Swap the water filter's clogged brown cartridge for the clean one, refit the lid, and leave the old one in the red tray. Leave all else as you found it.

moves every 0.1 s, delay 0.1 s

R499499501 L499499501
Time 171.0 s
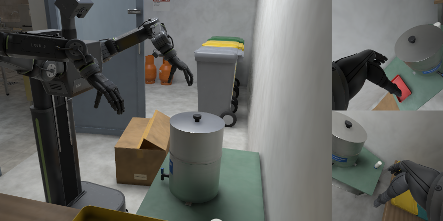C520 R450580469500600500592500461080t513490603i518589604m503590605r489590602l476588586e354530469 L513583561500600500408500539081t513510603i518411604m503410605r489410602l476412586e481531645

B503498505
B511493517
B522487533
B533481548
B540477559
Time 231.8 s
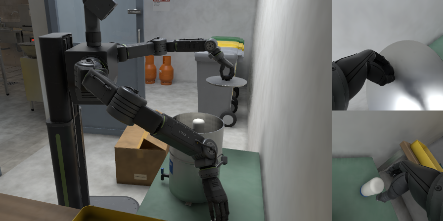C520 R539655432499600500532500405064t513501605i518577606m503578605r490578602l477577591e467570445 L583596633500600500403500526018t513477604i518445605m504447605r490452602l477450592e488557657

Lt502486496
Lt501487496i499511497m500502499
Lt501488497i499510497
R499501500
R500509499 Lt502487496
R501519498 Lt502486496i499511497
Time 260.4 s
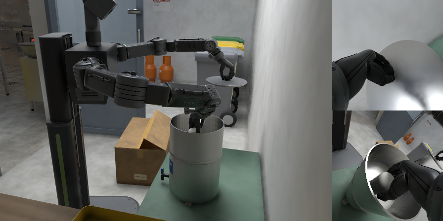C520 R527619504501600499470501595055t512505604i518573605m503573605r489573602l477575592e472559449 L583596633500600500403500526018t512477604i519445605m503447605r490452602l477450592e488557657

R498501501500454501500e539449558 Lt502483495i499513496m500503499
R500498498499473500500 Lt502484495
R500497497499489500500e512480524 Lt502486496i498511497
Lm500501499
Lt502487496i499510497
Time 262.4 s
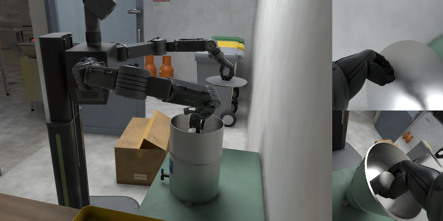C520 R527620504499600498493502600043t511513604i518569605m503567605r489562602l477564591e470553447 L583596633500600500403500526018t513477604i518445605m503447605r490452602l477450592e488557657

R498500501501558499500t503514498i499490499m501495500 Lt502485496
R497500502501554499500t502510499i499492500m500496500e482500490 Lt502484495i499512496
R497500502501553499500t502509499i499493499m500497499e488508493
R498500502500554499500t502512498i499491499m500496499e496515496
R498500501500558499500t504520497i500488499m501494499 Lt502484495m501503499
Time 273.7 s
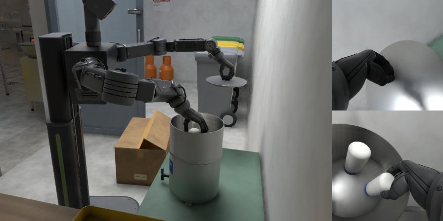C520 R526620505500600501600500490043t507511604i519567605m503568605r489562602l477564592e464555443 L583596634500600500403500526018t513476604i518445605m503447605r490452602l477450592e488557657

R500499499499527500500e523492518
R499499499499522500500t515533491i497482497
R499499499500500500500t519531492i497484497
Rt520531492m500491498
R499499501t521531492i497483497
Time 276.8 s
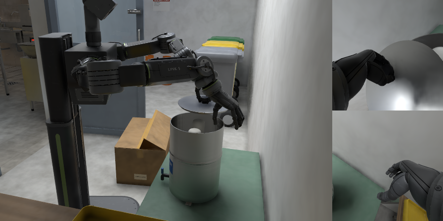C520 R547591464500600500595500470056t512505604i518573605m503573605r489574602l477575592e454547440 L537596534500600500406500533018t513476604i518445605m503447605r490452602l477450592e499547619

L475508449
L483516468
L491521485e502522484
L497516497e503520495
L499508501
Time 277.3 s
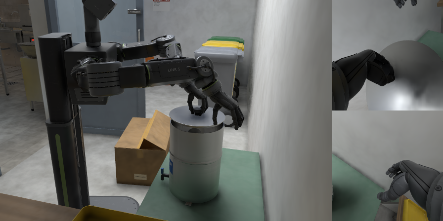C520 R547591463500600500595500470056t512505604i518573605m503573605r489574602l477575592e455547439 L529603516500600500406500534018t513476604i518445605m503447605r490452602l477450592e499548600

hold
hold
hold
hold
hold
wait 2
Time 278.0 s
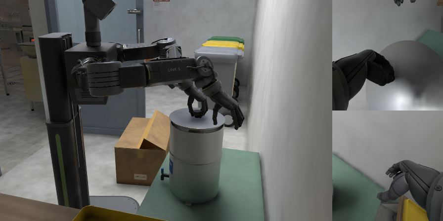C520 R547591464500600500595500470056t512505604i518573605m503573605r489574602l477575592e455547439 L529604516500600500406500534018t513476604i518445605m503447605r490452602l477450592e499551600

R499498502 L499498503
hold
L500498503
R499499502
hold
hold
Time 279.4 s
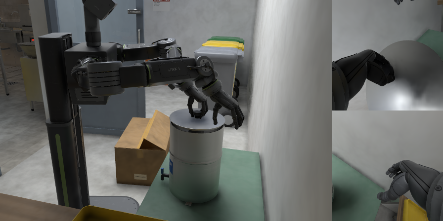C520 R547591464500600500595500470056t512505604i518573605m503573605r489574602l477575592e455547440 L529605517500600500406500534018t513476604i518445605m503447605r490452602l477450592e499551601

L499504501e501509499
L498504501e501511500
L499504501e501512501
L499504501e501511499
L499503501
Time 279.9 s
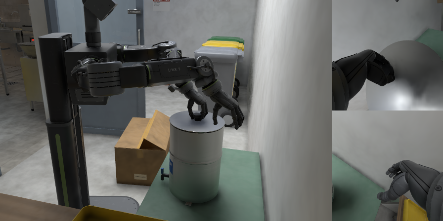C520 R547591464500600500595500470056t512505604i518573605m503573605r489574602l477575592e455548440 L529608517500600500406500534018t513476604i518445605m503447605r490452602l477450592e500555601

L498504501
L498504501
L498505501
L499498501500500500500t502483495i498514496m501504499
hold
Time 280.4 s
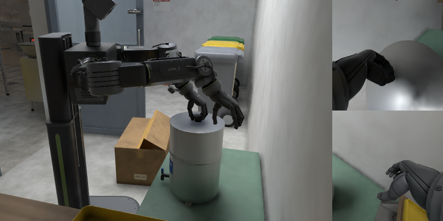C520 R547591464500600500595500470056t512505604i518573605m503573605r489574602l477575592e455547440 L529609517500600499406500534018t513476604i518445605m503447605r490452602l477450592e500557601

hold
hold
hold
hold
Lt502485496i499511497m500503499
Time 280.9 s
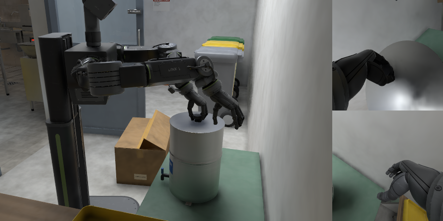C520 R547591464500600500595500470056t512505604i518573605m503573605r489574602l477575592e455547440 L529609517500600499406500534018t512477604i517446605m504447605r490452602l477450592e500557601

Lt501493499i500505499m500501500
Lt500501500i500499500m500499500
L498498502t500501500r500499500l500499500
L498497502t500501500i500499500m500498500r500497500l500497500
L499496501t500502500i500498500m500498500r500496500l500496500
L499495501t500504500i500496500m500495500r500494500l500494500
L499491501t500510499i500490499m500488499r500489500l500488500
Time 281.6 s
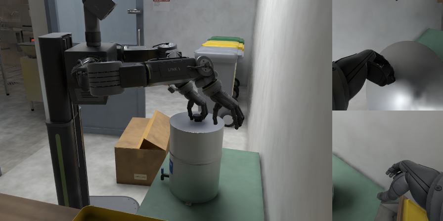C520 R547591464500600500595500470056t512505604i518573605m503573605r489574602l477575592e455547440 L529609517500600499406500534024t512480605i517442606m504444605r490449602l477448592e500557602

L499480503t501516499i500483499m500484499r500484500l498481500
L499469507t501512500i500487500m500482499r500482500l499483500e499482504
L498463521t500506500i500494500m500491500l501489499e497466519
L499463537m500498500e494454532
L499469553e490451545
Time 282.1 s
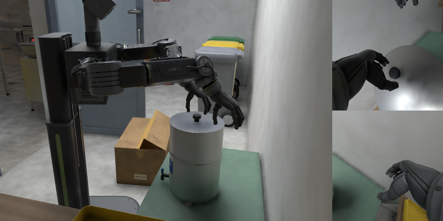C520 R547591464500600500595500470056t512505604i518573605m503573605r489574602l477575592e455547440 L529599519500600499406500534058t513495604i517426605m504424605r490428602l476426592e500550604

L499476561m500502500e488462553
L498482558e488476551
L498486547l500501500e490489542
L499491529
Ll500501501
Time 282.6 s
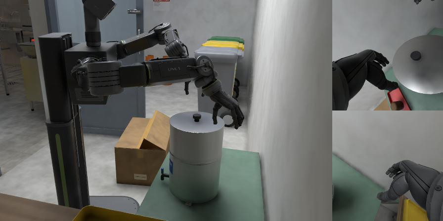C520 R547591464500600500595500470056t512505604i518573605m503573605r489574602l477575592e455547440 L529589542501600499406501534056t512495604i517426605m504426605r490426602l477425591e495535626

hold
L499500501501500500500
Ll500499500
hold
hold
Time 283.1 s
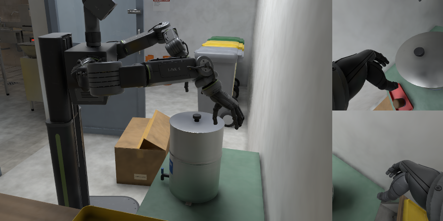C520 R547591464500600500595500470056t512505604i518573605m503573605r489574602l477575592e455547440 L530588545500600500406500534056t512495604i517426605m504426605r490426602l477426592e494535629

hold
hold
hold
hold
hold
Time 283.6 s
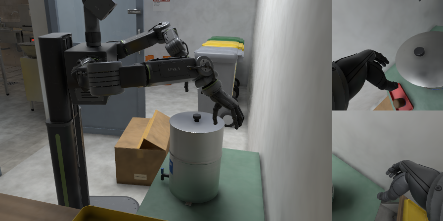C520 R547591464500600500595500470056t512505604i518573605m503573605r489574602l477575592e455547440 L530588546500600500406500534056t512495604i517426605m504426605r490426602l477425592e494535629

hold
hold
hold
hold
hold
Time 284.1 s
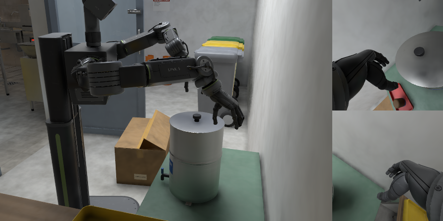C520 R547591464500600500595500470056t512505604i518573605m503573605r489574602l477575592e455547440 L529588546500600500406500534056t512495604i517426605m504426605r490426602l477425592e494535629

done
